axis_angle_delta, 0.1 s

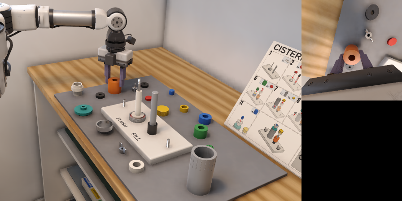R 699 243 49, 0 0 -100, 57 -82 0, 45. Base. Camera 161 -782 595, 50 73 -47, 84 -53 7

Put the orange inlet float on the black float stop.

position: -0.1 -0.3 1.5; gripper: 4.1
base: 0.0 0.0 0.0
